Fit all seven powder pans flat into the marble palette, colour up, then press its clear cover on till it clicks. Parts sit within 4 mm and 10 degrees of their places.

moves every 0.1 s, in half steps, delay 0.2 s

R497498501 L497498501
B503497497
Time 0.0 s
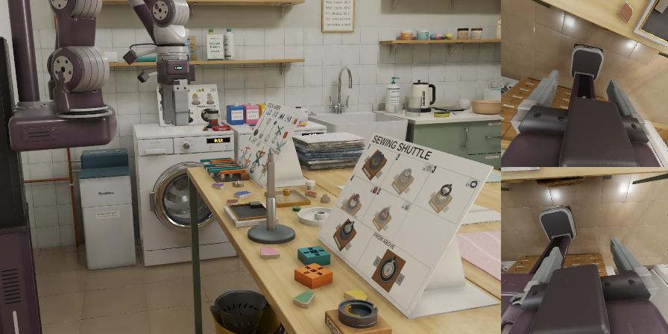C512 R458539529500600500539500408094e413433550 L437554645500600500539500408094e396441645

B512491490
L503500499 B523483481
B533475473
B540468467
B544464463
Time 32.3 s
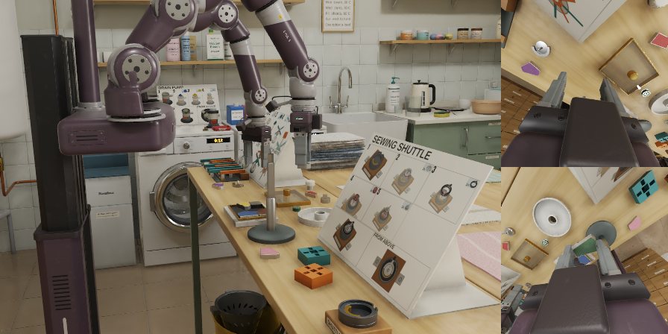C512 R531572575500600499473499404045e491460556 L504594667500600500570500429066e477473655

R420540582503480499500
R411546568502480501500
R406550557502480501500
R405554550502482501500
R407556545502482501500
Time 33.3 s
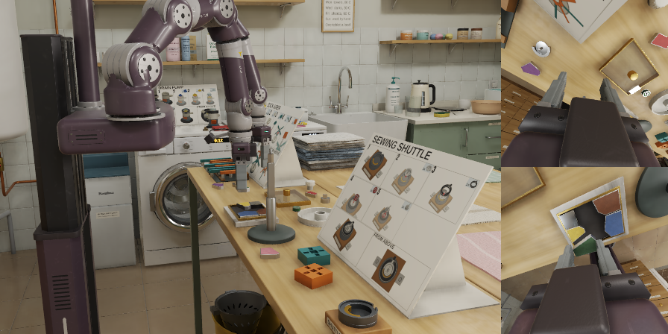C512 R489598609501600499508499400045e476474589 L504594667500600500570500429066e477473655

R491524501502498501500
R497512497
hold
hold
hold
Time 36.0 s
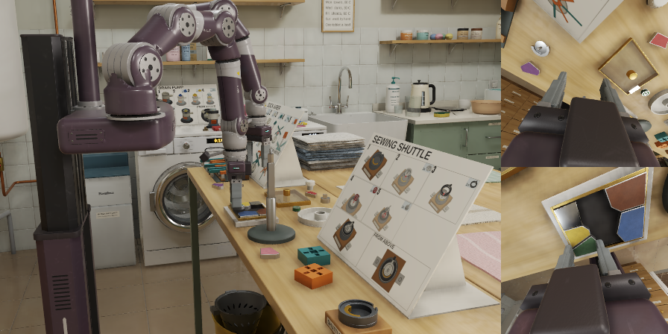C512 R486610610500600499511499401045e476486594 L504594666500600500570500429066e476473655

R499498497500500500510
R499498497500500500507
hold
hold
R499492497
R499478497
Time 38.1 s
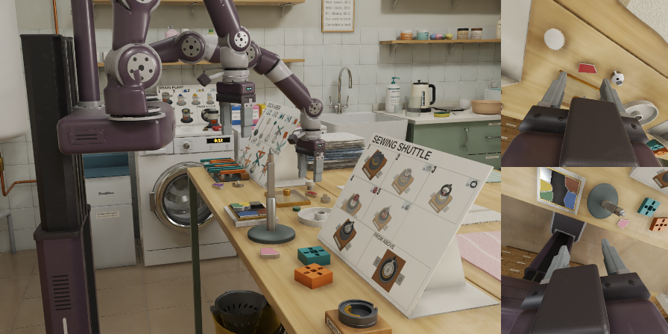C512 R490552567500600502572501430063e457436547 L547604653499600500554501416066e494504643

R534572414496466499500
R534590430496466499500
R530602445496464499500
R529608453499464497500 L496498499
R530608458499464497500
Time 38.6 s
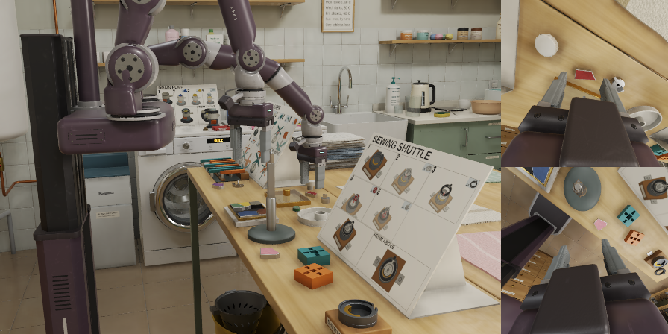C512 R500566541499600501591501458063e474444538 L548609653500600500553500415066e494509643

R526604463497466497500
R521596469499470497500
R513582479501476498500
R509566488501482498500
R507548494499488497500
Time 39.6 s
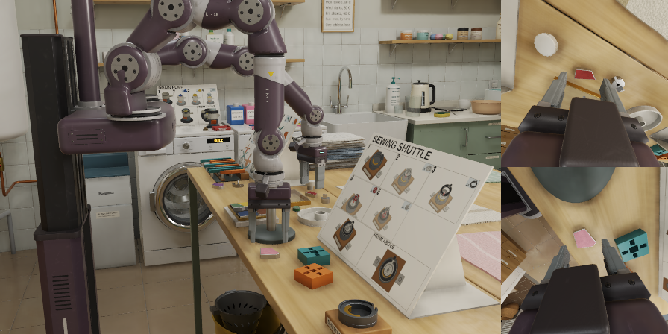C512 R509608529500600500600500499063e500482528 L548609653500600500553500415066e494508643

hold
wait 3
R497500501 L497498501
hold
R497498501 L497498501
hold
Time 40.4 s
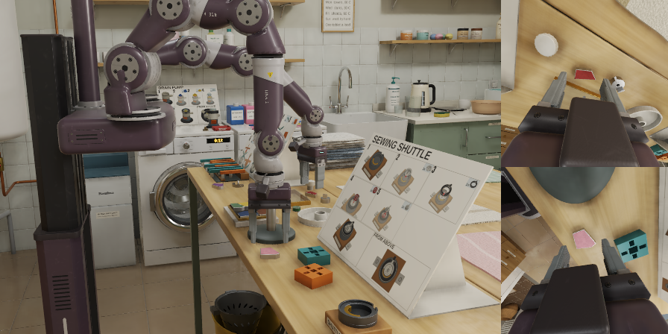C512 R509609529500600500600500499063e499482529 L548609653500600500553500415066e494508643

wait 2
L499508497
L500516494
L498520495500502500500
L497520497
L498518499500502500500
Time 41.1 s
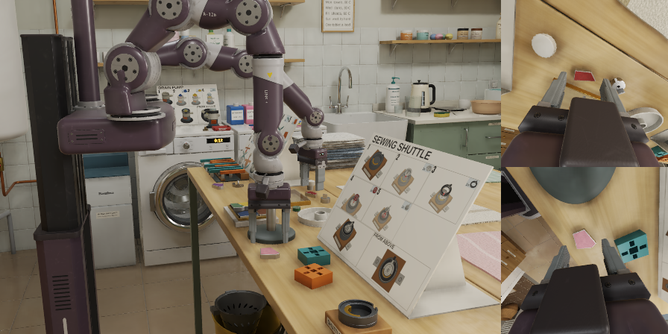C512 R509608529500600500600500499063e499482529 L548611652500600500553500415066e494511643

L498512499
hold
L498500499
hold
hold
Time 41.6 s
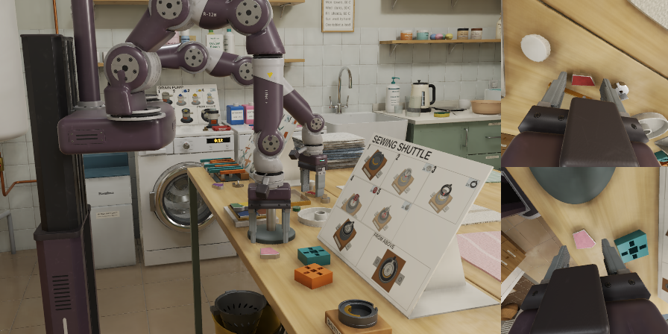C512 R509608529500600500600500499063e499482529 L549615652500600500551500414066e494515643

L496498500500500500460
L496498500500500500460
L497498501500500500460
L498498499500500500490
L498496499500500500490
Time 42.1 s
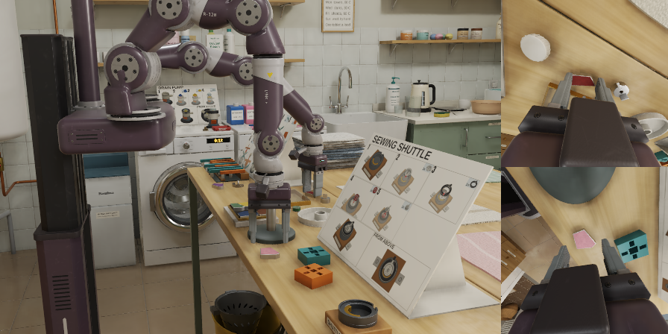C512 R509608529500600500600500499063e499482529 L548615652500600500551500414046e494515643

L498482499500500500490
L496466499
L491444494500504500500
L480428486500506500500
L455430461500510500500
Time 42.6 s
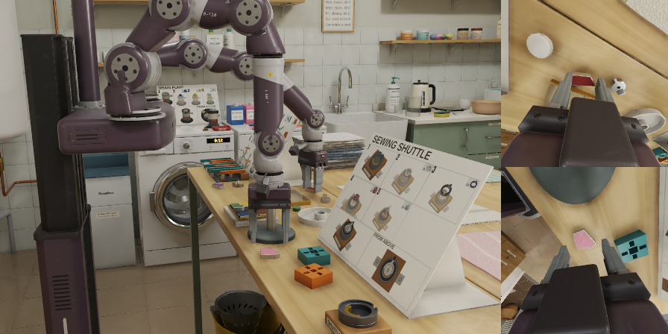C512 R509609529500600500600500499063e499482529 L548611652500600500551500414046e494511643

L431446434499516502500
L417466422499518502500
L410482417499516502500
L409494414499516502500
L409498414499518504500
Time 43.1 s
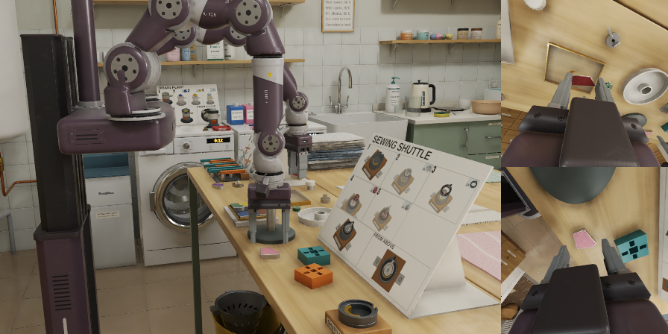C512 R509608529500600500600500499063e499482529 L532597637501600500540500408046e490486635

L409498414499518504500
L409500414499516502500
L410502417497516501500
L411502420497516501500
L421508428499516502500
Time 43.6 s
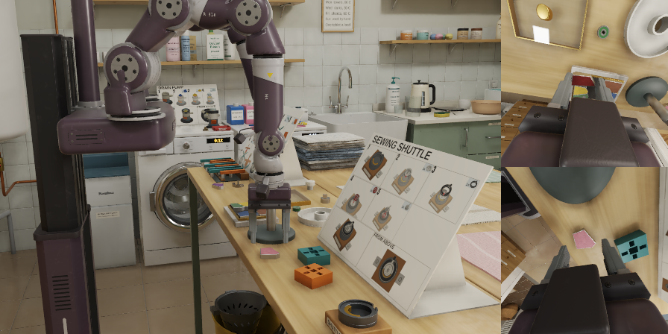C512 R509609529500600500600500499063e499482529 L508596613501600501525501403046e482475619

L432516439499514502500
L449526454497510501500
L465530469498506499500
L481528484498504499500
L491522494
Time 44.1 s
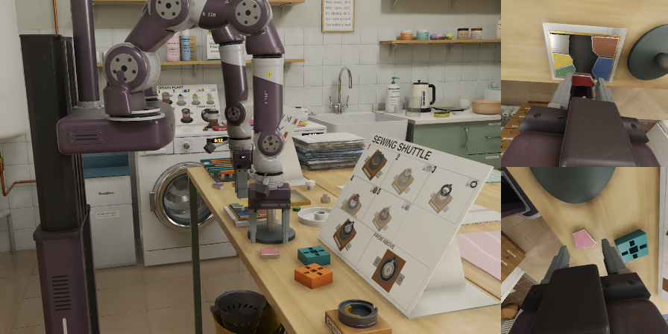C512 R509609529500600500600500499063e499482529 L490601597500600500513500401046e476475604

L496514500
L497504501500500500500
L497498501
hold
hold
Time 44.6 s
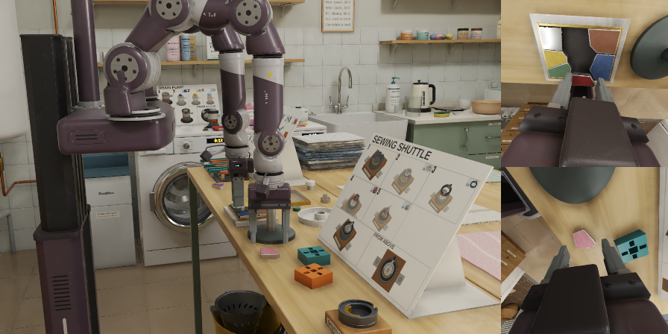C512 R509609529500600500600500499063e499482529 L489605595500600500511500401046e477480601

hold
hold
hold
L499500502
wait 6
R497508501 L498506506
R498518499 L496512509
R500522500 L497512507
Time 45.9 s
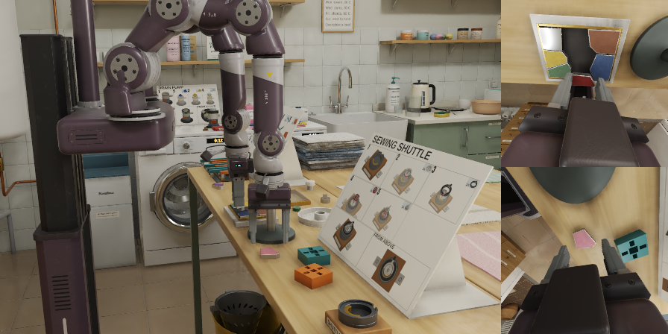C512 R509609529500600500600500499063e499482529 L489605595500600500511500401046e477480601

R500520500 L499510502
R500516500 L497510501
R498512499 L496510500
R498506499500502500500 L496508500e496510500
L496504500e492506503
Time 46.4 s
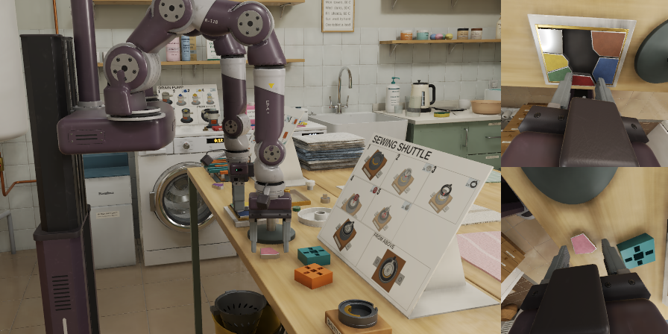C512 R509614528500600500600500499063e500488528 L489609597500600500511500401046e478483602

Le495502502
hold
hold
hold
R497498501501500498460 L497500501500500500510
R497498501501500498460 L497500501500500500507
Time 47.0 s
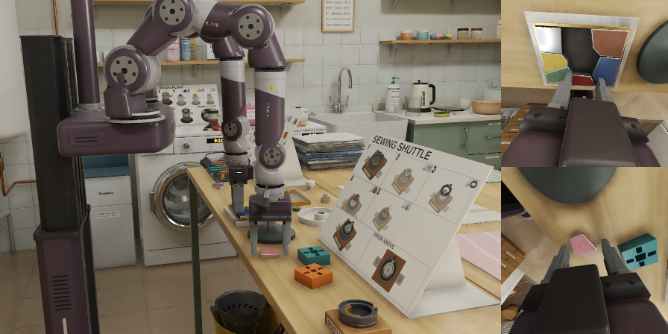C512 R509615528500600500600500498063e500489528 L488610596500600500511500401046e477485602

R497498501500500500460
R497498501500500500490
R499490502498500499490 L497490503
R499476502498500499490 L497474503
R499456504500506500500 L494462515500490500508
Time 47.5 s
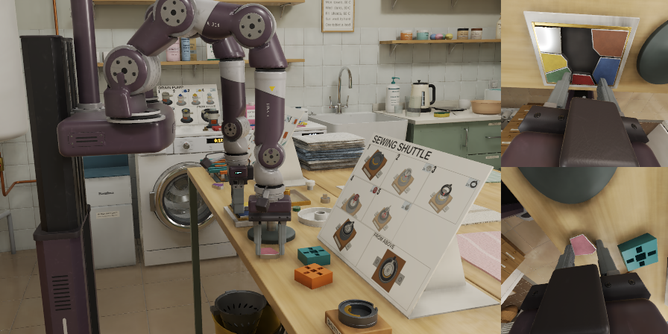C512 R509615528500600500600500498043e501489528 L488610596500600500511500401053e477485602

R503434503500518500500 L490454537500474500500
R517420507499536502500 L485458559500454500500
R539412515499556502500 L481470574500436500500
R561414524500566500500e501434520 L479484580500428500500e473486567
R578422531500570500500e509452521 L478492582500426500500e463496567
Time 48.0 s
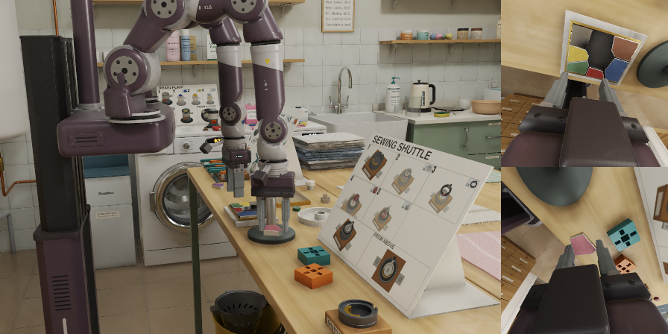C512 R513599529500600499597500478043e497476529 L486600606500600500537500407061e475475608

R578434542502572501500e502470529 L478496584500426500500e470500565
R571438560502572501500 L478498584502424501500e481500565
R552442581500572500500 L476500583502424501500e484502562
R526452598500570500500 L475500585500424500500e479504563
R503462607501570498500 L477500585500424500500e481500564
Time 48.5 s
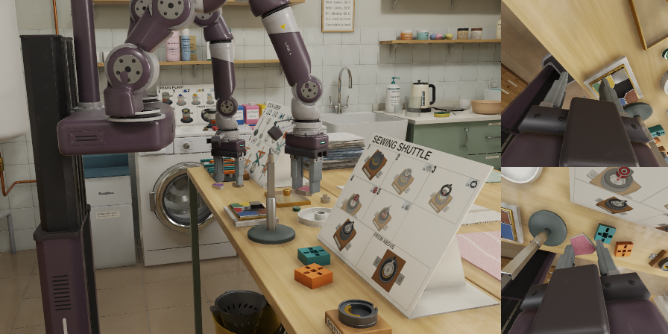C512 R532579542500600500562500421043e496464537 L481598628501600500589499454061e467473627

R487468609501570498500 L478498584500426500500e488500564
R476478609503570499500 L476500583502426501500e490500563
R467488610502570501500 L478502584502424501500e490502563
R460502607502570501500 L478502582502424501500e486502561
R451516603502572501500 L478500584502424501500e479506558
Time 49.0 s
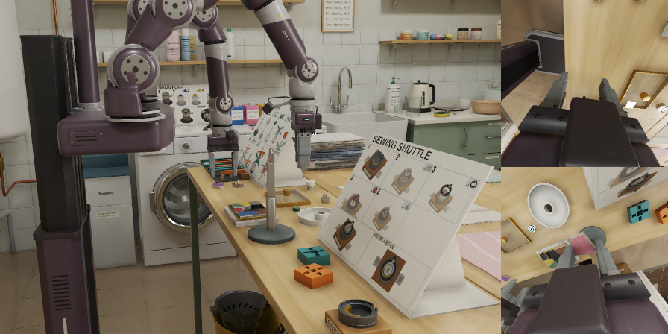C512 R530571571501600499499499400043e490460554 L476598651501600499597500524061e462473644

R442534591503572499500 L476502583502424501500
R435550577503570499500 L477506579502426501500
R432564563502568501500 L481510574502430501500
R434572551502568501500 L482516566502436501500
R441576541503564499500 L485524554502446501500
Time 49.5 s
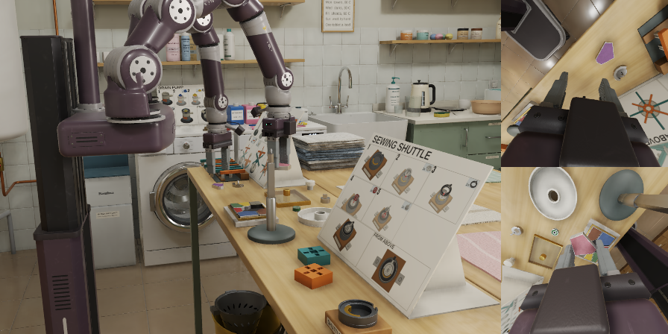C512 R516580597500600499436499423043e485464571 L471600673500600499557500582061e457475660

R449572531501558498500 L487530538502458501500
R459566522501548498500 L492530520502470501500
R471558514503536499500 L495526507502484501500
R483544506502522501500 L497518501502494501500
R494530500502512501500
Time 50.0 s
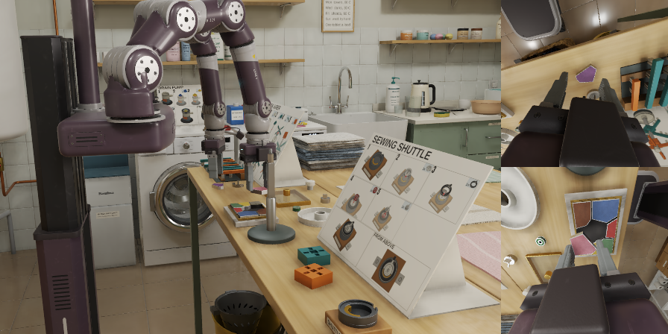C512 R502599607500600499406500467043e482478584 L468607685500600499519501598061e455482670

R497518497 L499500497501500498500
R497508497
hold
R498498499
hold
